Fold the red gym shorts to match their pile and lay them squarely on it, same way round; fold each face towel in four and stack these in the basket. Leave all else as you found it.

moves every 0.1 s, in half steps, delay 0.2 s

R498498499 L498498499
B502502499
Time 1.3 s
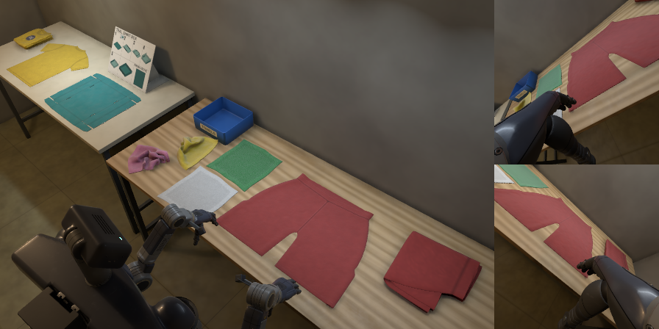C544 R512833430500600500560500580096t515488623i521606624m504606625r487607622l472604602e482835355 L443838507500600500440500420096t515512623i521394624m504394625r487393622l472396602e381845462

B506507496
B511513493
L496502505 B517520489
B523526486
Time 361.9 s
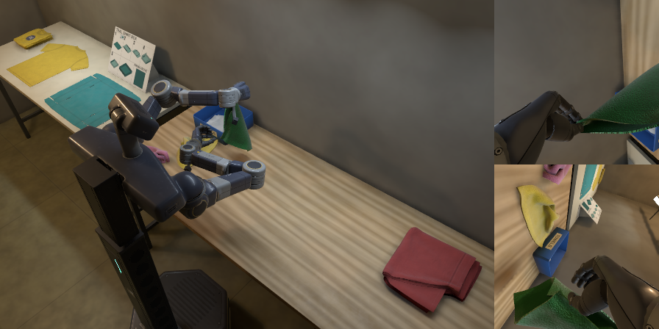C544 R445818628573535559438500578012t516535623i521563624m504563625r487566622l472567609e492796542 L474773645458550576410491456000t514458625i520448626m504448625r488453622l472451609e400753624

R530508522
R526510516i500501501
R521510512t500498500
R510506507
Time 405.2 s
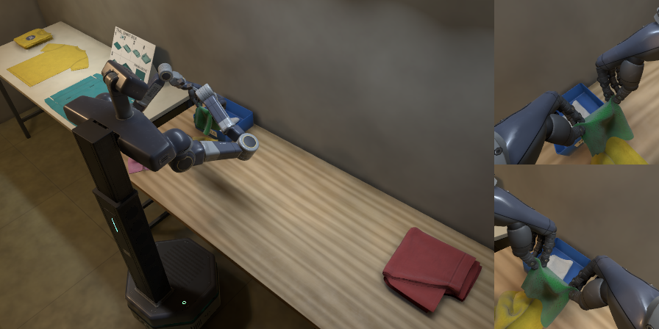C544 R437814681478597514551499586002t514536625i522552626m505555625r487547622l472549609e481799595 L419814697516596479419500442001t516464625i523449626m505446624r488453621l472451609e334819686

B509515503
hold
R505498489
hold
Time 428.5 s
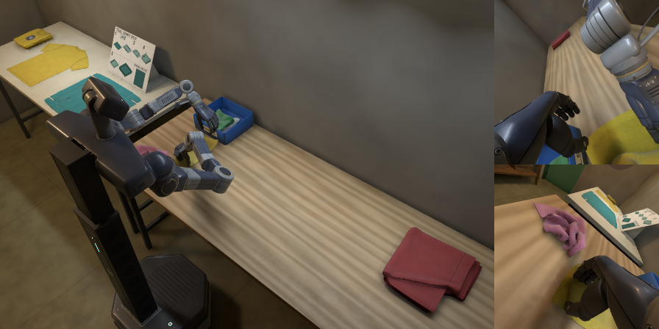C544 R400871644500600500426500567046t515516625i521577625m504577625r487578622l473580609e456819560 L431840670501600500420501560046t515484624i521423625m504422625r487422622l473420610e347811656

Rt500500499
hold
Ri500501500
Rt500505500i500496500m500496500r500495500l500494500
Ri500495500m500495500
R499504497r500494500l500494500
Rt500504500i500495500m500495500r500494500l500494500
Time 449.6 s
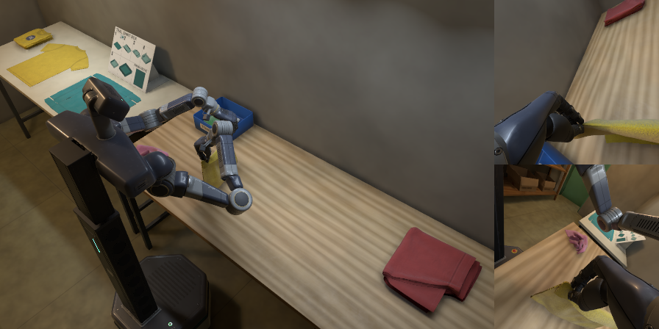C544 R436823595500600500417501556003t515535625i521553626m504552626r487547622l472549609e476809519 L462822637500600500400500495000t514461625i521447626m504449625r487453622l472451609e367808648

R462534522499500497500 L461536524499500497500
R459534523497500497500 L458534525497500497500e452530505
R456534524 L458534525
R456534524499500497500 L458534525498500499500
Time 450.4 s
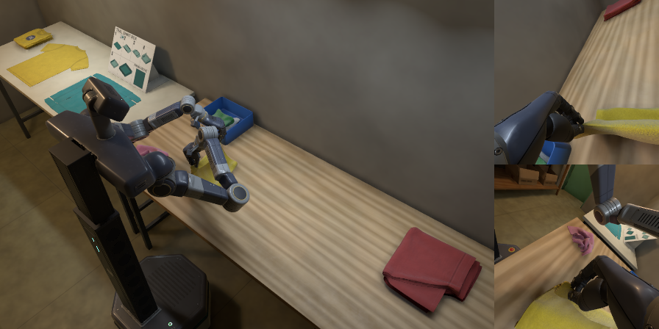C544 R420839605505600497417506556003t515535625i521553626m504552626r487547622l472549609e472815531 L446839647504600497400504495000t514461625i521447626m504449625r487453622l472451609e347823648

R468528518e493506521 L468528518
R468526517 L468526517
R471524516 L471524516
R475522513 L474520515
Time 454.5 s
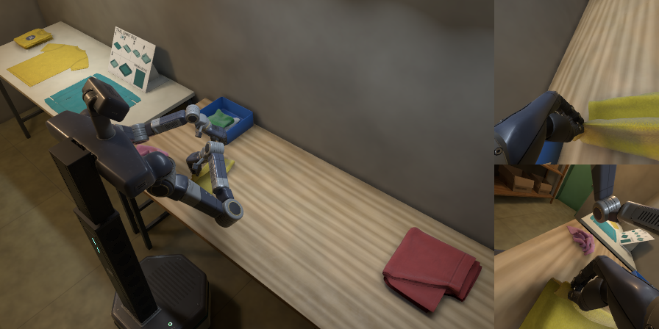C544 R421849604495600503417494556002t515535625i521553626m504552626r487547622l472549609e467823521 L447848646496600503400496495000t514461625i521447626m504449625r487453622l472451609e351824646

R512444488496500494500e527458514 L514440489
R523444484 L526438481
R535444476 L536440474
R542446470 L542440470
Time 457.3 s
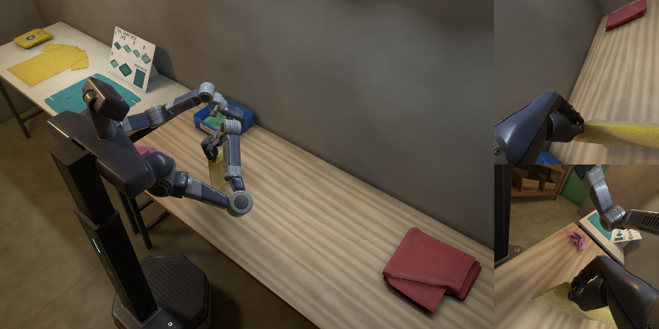C544 R446815589500600500417500556002t515535625i521553626m504552626r487547622l472549609e478804513 L472811630500600500400500495000t514461625i521447626m504449625r487453622l472451609e379797644

hold
hold
hold
hold
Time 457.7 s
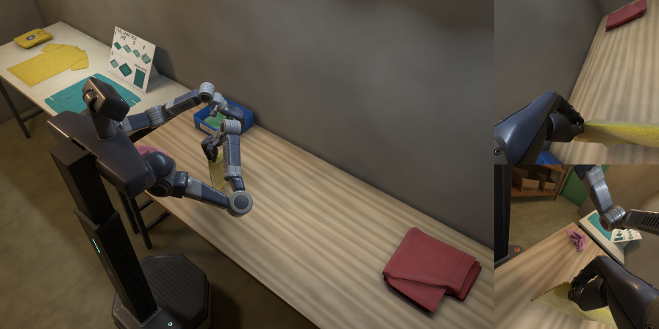C544 R446815589500600500417500556002t515535625i521553626m504552626r487547622l472549609e478804513 L472811630500600500400500495000t514461625i521447626m504449625r487453622l472451609e379797644

hold
hold
hold
hold
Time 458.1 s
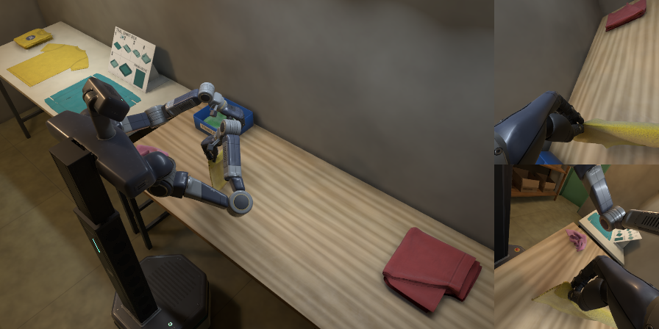C544 R446815589500600500417500556002t515535625i521553626m504552626r487547622l472549609e478804513 L472811631500600500400500495000t514461625i521447626m504449625r487453622l472451609e379797644

hold
hold
hold
hold
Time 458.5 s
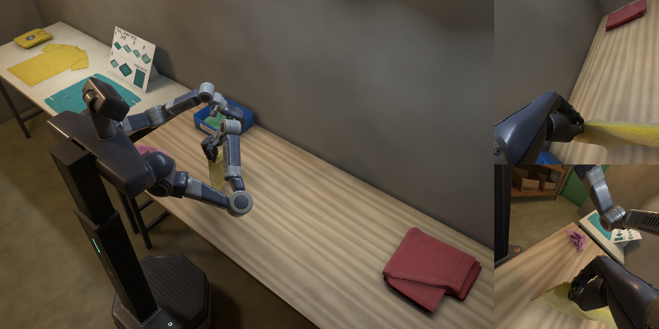C544 R446815589500600500417500556002t515535625i521553626m504552626r487547622l472549609e478804513 L472811631500600500400500495000t514461625i521447626m504449625r487453622l472451609e379797644

hold
hold
hold
hold
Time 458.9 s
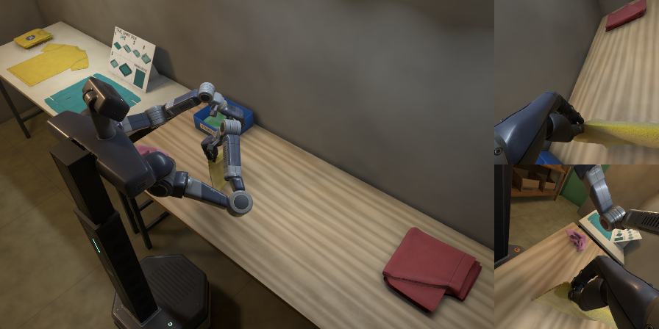C544 R446815589500600500417500556002t515535625i521553626m504552626r487547622l472549609e478804513 L472811630500600500400500495000t514461625i521447626m504449625r487453622l472451609e379797644

hold
L496498500501506498500
R498502499 L496496500501514498500
R497504501 L497496501500518500500
R496504500 L497496501500518500500
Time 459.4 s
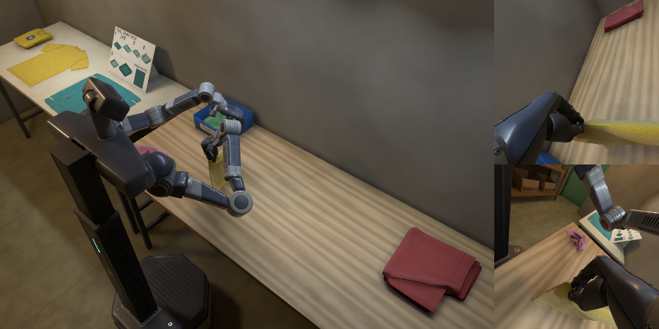C544 R446815589500600500417500556002t515535625i521553626m504552626r487547622l472549609e478804513 L472811631500600500400500500000t514461625i521447626m504449625r487453622l472451609e379797644

R496504500 L496494498500520500500
R496504500 L496494500498524499500
R496506500 L496496500498526499500e500490504
R496506500 L495498502500526500500
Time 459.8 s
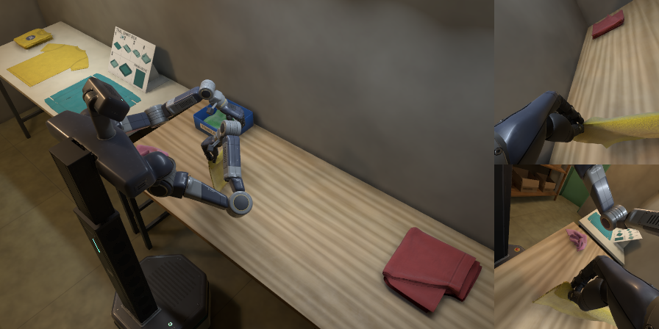C544 R446817589500600500417500556002t515535625i521553626m504552626r487547622l472549609e477805513 L472810631500600500401500516000t514460625i521447626m504449625r487453622l472451609e379797644

R493506501 L493498501500528500500
R493508501 L493496501500530500500
R493510501 L492496503500532500500
R492510503 L492498503500532500500
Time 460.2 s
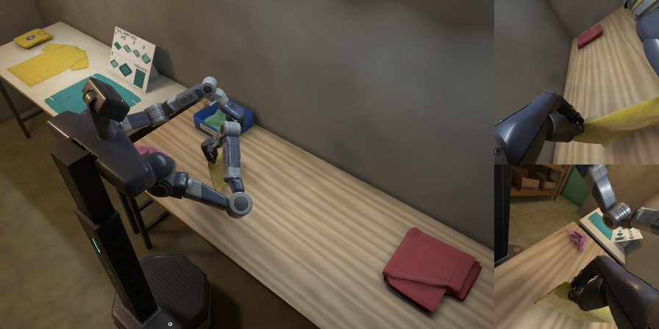C544 R445819589500600500417500556002t515535625i521553626m504552626r487547622l472549609e477806513 L471810631500600500407500537000t515460625i521447626m504449625r487453622l472451609e380795645

R489510504 L491500505500532500500
R489510506 L489498506499528497500
R480512511499500497500 L478502510499518497500
R468514517498500495500e504494520 L468508518499506497500
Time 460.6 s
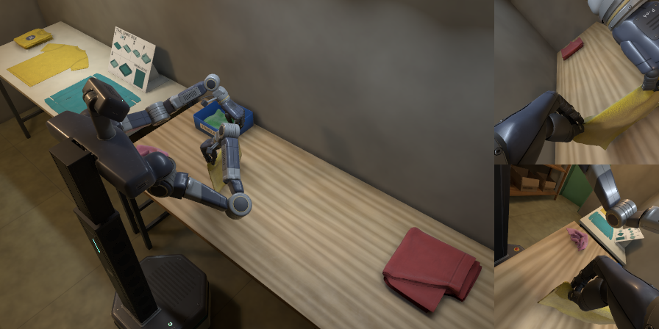C544 R444821590500600500417500556002t515535625i521553626m504552626r487547622l472549609e476808513 L470810632500600499419501558000t515460625i521447626m504449625r487453622l472451609e382793644

R457514522496500494500 L458514525498500495500
R451514526 L452518529496498494500
R453518527497500497500 L452520529495500496500
R458522525498500495500 L458522525497500497500
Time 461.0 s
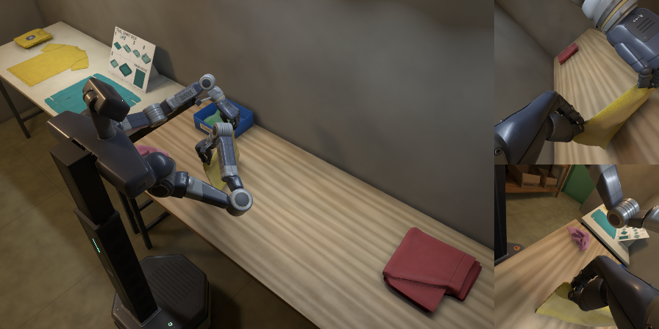C544 R436824595503600498417504556002t515535625i521553626m504552626r487547622l472549609e477807519 L462813637504600498420504560000t515460625i521447627m504449625r487453622l472451609e374799648

R462522522 L462524522e464526512
R463524519499500497500 L462526522499500497500e462524511
R463526519497500497500 L464528521497500497500
R462528520 L464530521
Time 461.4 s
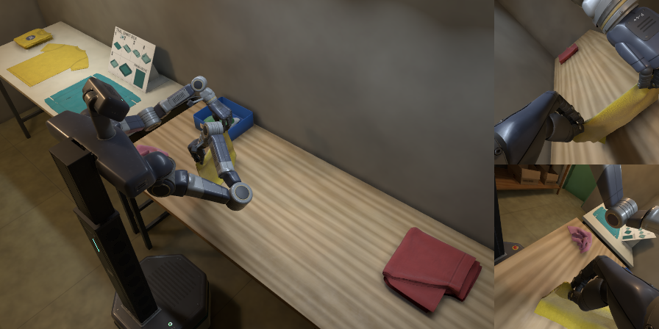C544 R428830600506600496417507556002t515535625i521553626m504552626r487547622l472549609e476808527 L454819642506600496421507560000t515460625i521447627m504449625r487453622l472451609e365806650

R464528521 L465530519
R468528518e494506524 L468530518
R468528517 L468530518500500500500
R468526517 L468532517
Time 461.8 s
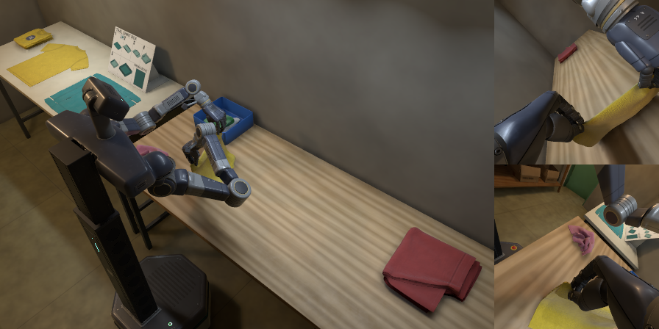C544 R420836605507600495417509555002t515535625i521553626m504552626r487547622l472549609e475809533 L446826647507600495420509560000t515460625i521447627m504449625r487453622l472451609e358813651

R468526517 L470532517
R471524516 L472530518
R474524515 L474526515
R475522513 L475526513502500501500
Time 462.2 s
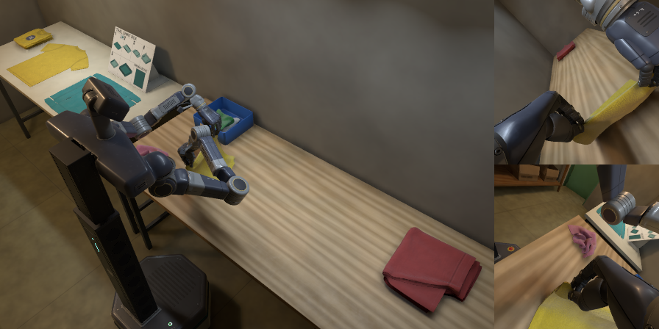C544 R413843609507600495417509555002t515535625i521553626m504552626r487547622l472549609e472812538 L439834651508600495420509560000t515460625i521447627m504449625r487453622l472451609e352818650

R475520513502500501500 L475524513
R477520512 L477522512501500503500
R480518511501500503500 L479520513
R480516511 L480520511501500503500
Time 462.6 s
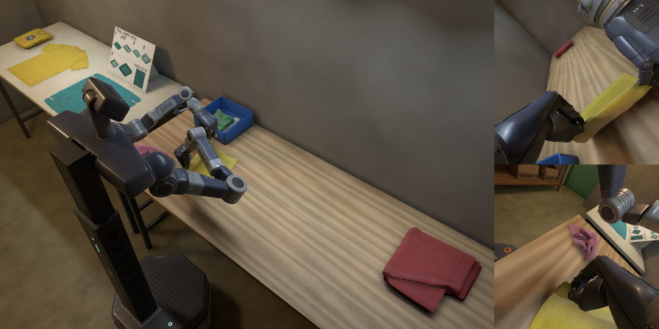C544 R408847612507600496417508555002t515535625i521553626m504552626r487547622l472549609e470814541 L435839654507600496420508560000t515460625i521447627m504449625r487453622l472451609e348821649

R481514509502500501500 L483518508
R483514508 L483516508
R486512507502502501500 L483514508502500501500
R487510505 L487512505
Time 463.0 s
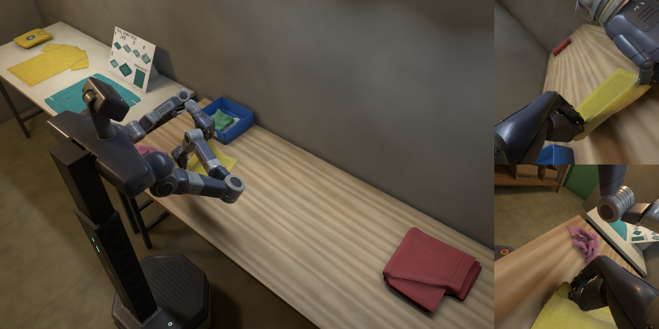C544 R404851615506600497417507555002t515535625i521553626m504552626r487547622l472549609e468817544 L431843657505600496420507560000t515460625i521447626m504449625r487453622l472451609e345824648

R493506501502500501500 L493506501501502503500
hold
R499498497 L501498498500500500500
hold
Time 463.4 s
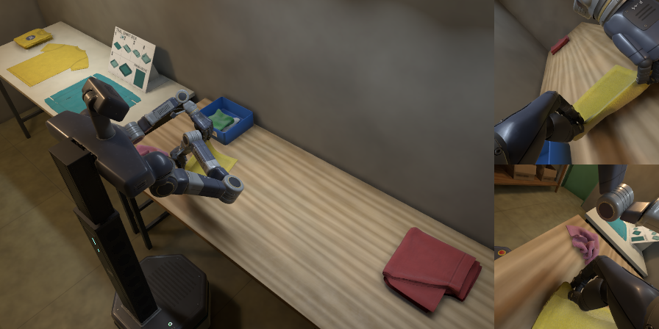C544 R403852616505600497417505556002t515535625i521553626m504552626r487547622l472549609e467818544 L429845658504600497421505561000t515460625i521447626m504449625r487453622l472451609e344824648

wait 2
R501498498
R502498496
Re504494500
hold
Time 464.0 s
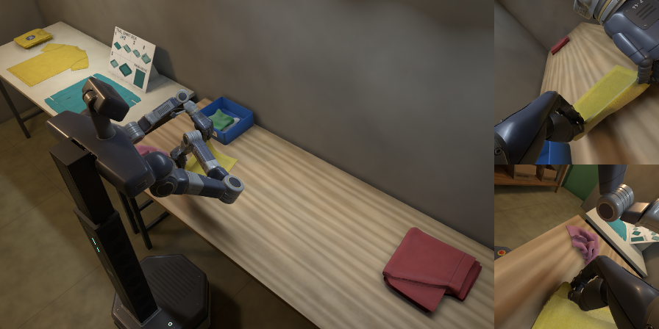C544 R403852616505600497417505556002t515535625i521553626m504552626r487547622l472549609e467818544 L429845658504600497420505560000t515460625i521447626m504449625r487453622l472451609e344824648

hold
hold
R504500495 L509500495e503494503
R512502492 L517504490e509492504
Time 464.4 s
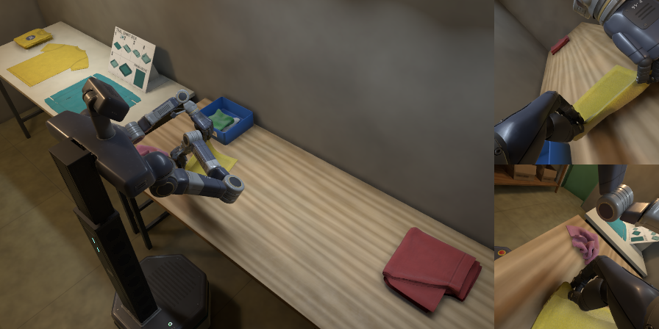C544 R403852616505600497417505556002t515535625i521553626m504552626r487547622l472549609e467817544 L429845658504600497420505560000t515460625i521447626m504449625r487453622l472451609e344824648

R517502490498500499500 L524508486501500498500
R521504487 L528510486499500497500
R524506486 L531514485499500497500
R525506487499500497500 L532516483499500497500
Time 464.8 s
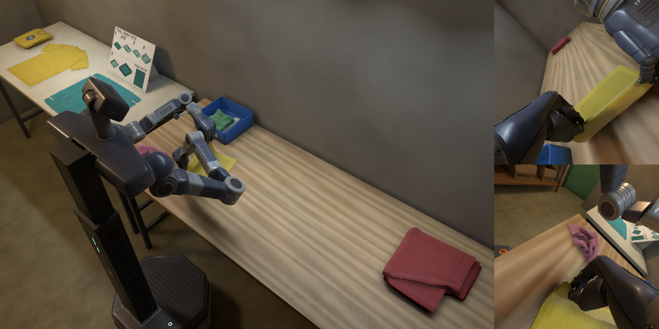C544 R407853614505600497417506556002t515535625i521553626m504552626r487547622l472549609e468817541 L434847656505600496420506560000t515460625i521447626m504449625r487453622l472451609e347823648

R525508487497500497500 L532520483498500495500
R526510485498500495500 L532522483496500494500
R528512486496500494500 L532526483496500494500
R527512488494500493500 L530528483497500492500
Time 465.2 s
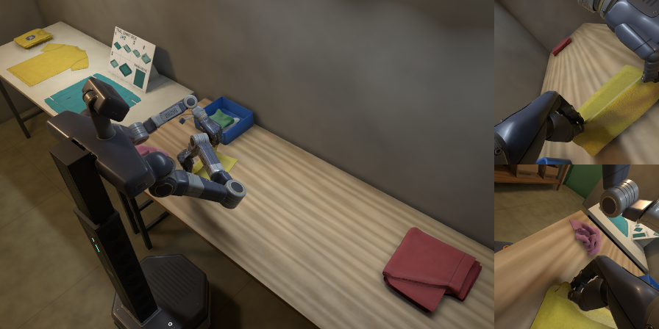C544 R413855611507600496417509556002t515535625i521553626m504552626r487547622l472549609e469818536 L442852652508600494421510560000t515460625i521447627m504449625r487453622l472451609e351824646

R525514489495500491500 L526528485497500492500
R520516489497500492500 L524528486497500492500
R517516492496500494500 L519526487496500494500
R514516493494500493500e505490502 L516524488496500494500
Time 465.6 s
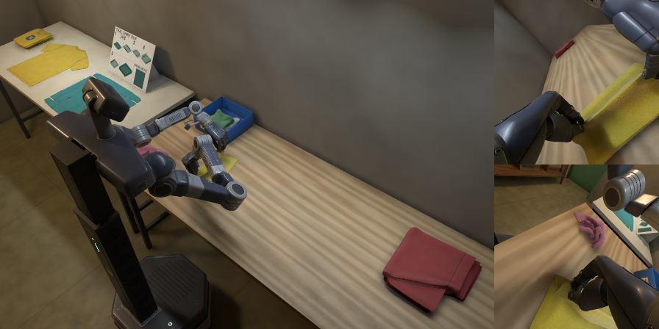C544 R419858609513599492418515555002t515535625i521553626m504552626r487547622l472549609e470817534 L449858649513599492422516560000t515460625i521447627m504449625r487453622l472451609e354826643

R510514493495500491500 L513522490496500494500
R506512496 L508518493498500495500
R503506499499500497500 L502508495
hold
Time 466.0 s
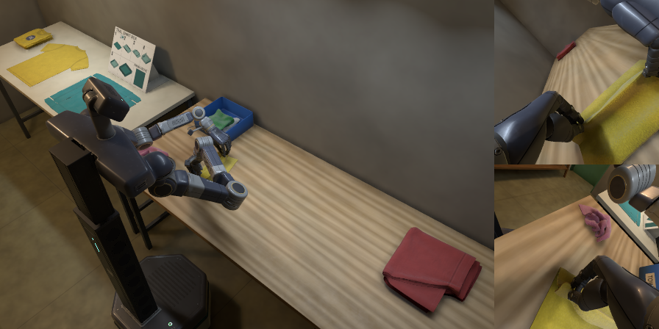C544 R422862608517598489419520555002t515534625i521552626m504551626r487547622l472549609e471816534 L452863647517598489422520559000t515460625i521447627m504449625r487453622l472451609e355828640

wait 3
R499498497t503531487i499483493m500493496r500503500l499502501 L501498498t504470486i499518492m500506496r500498500l499498501
R499496497t501512495i500498498m500505499r500511501l498510502 L501496498t502490495i500503498m500494499r499490501l498489502
R499494497t500490500i501516500m500519500r498527502l499522501 L499494497t501513499i501485499m500483500r499478502l499478501
Rt500484499i501522499m500522500r499527501l500524500 L498494499t502522500i503481499m501478501r500472501l500476500
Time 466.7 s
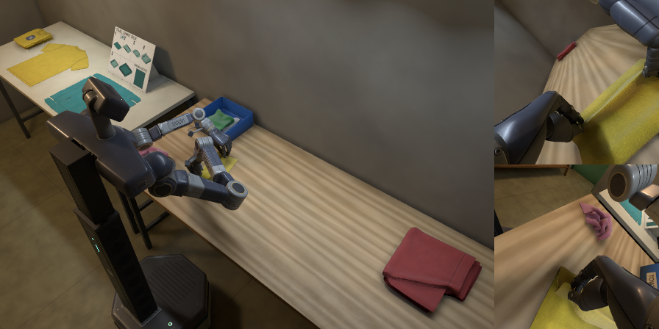C544 R422862608518598489419521555003t515534625i520553626m504552625r487548622l472550610e471816534 L452864647518598489422521559000t513459625i518446627m503449625r487452622l472450610e355828640

Rt500480500i501522499m500519500r501517499l501516499 L498496499t501526500i501480498r501482499l501485499
R500498500t500488500i500512499m500509500r502506498l502507499 Lt500515500i501488499m500490500r501491498l502493499
Rt500496500i500503500m500502500l501504499 Lt500505500i500496500l501496499
Rt500501500
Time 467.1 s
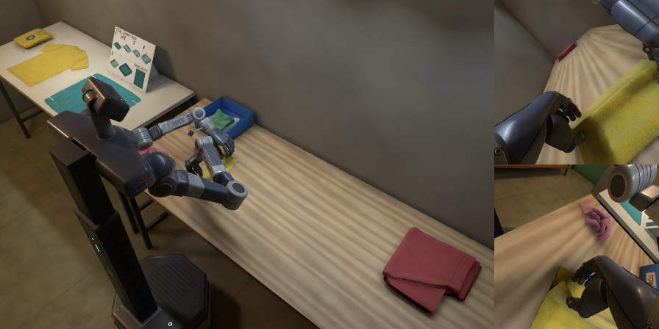C544 R422861608518598489419521555040t515519624i521574625m504575625r487575622l471574610e471815534 L452863647518598489422521559038t515480624i521426625m504427626r487426623l471426610e355828640

Lt500499500
Rl500501500 Lt500499500i500501500
hold
hold
R502490496501500503500 L498488499501500503500
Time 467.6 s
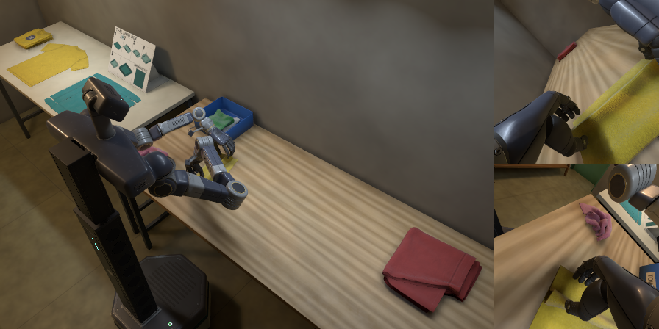C544 R422861608518598489419521555041t515519624i521575625m504575625r488575622l472577609e471815534 L452863647518598489422521559042t515482624i521425625m504425625r487424622l472423609e355828640

R505480494504500506500 L498478499504500506500
R508474493506500507500 L499470497505500509500
R507470490507500510500 L499464497507500510500
R509466491507500510500 L498460499507500510500
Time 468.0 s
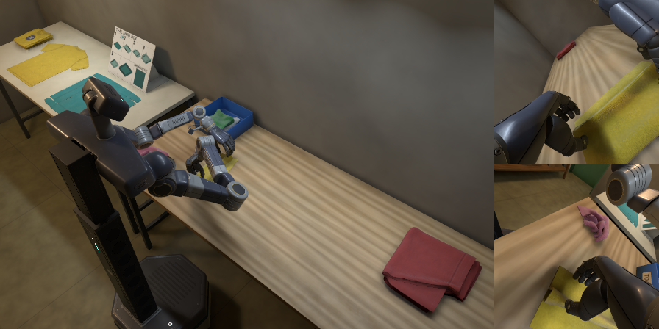C544 R423858607514599491418516555041t515519624i521575625m504575625r488575622l472577609e472816531 L452859647514599491421516560042t515482624i521425625m504425625r487424622l472423609e357826642

R509468491506500511500 L497462501507500510500
R508472493505500509500 L498466499505500509500e512472516
R505478494504500506500 L498474499506500507500
R502488496503500503500 L497486501503500503500
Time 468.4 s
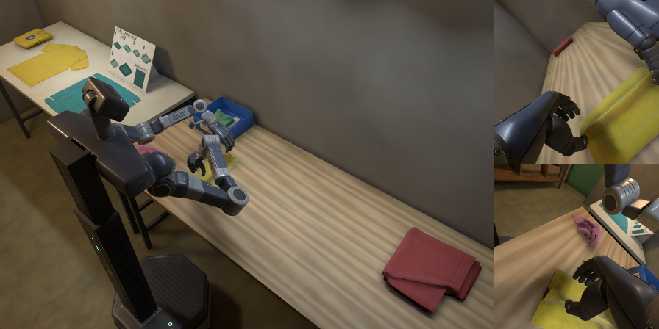C544 R425851605506600496417507556041t515519624i521575625m504575625r488575622l472577609e472816526 L452851647506600496421507560042t515482624i521425625m504425625r487424622l472423609e359820645

hold
L498498499
hold
hold
hold
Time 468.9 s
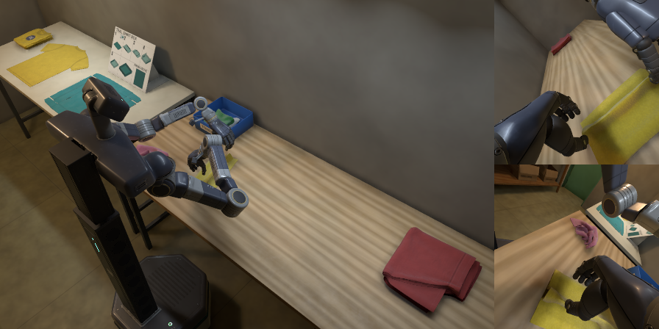C544 R425849605505600497417505556041t515519624i521575625m504575625r488575622l472577609e472816525 L452849647505600497421505560042t515482624i521425625m504425625r487424622l472423609e360819646

R502510501500498500500t500501500i500499500r500495500l500495500 L497510497502496501500t500495500i500505500m500505500r500505500l500505500
R506522501501496503500t500509498i500495499m500497499 L496524494501494503500
R510530502503494503500t500503500i500497500m500497500r500497500l500498500e495510491 L497534492501492503500
R512536503503494503500t500507499i500496499r500499500l500499500 L499538488501490503500t500494499i500503500
R513538501501494503500t501516496i500491498m500495499 L497540488503488503500t500499500i500501500m500501500
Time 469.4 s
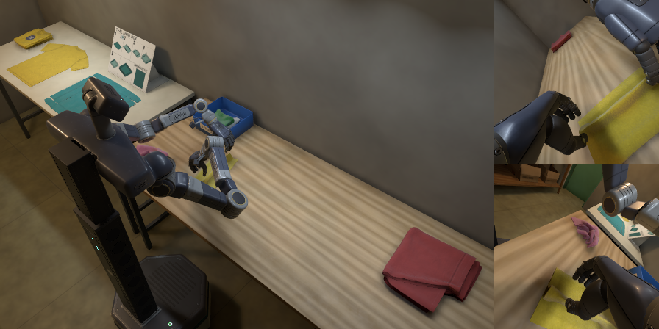C544 R427855606503600499415503553034t515524624i521572625m504573625r488571622l472574609e471818524 L452855646503600498417504556032t515477624i521430625m504429625r488429622l472427609e359821644

R513538501501494503500t500501500i500499500m500499500 L496540489503488503500t500495499i500503500m500502500
R510532502503494503500t500507499i500496500m500497499 L497534492501490503500t500502500i500499500m500501500
R506524501501494503500t499491503i500504502m500500501 L497526492501494503500i500499500
R503514499i500502501 L498514495m500499500
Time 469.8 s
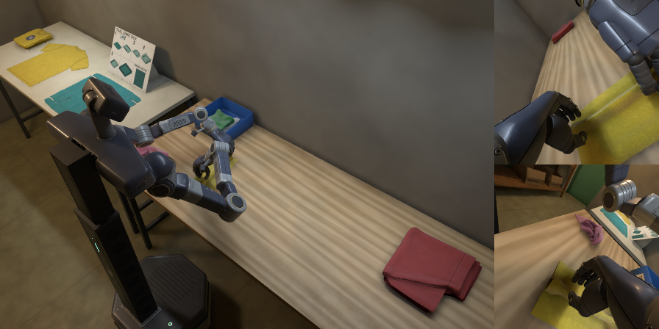C544 R430862607500600500413500550024t516530623i521568625m504570625r488571622l472573609e469821522 L451863644501600499413501550027t515474624i521432625m504431625r488429622l472428609e357826642

Lt500501501
L498498499
hold
Rt500499500
hold
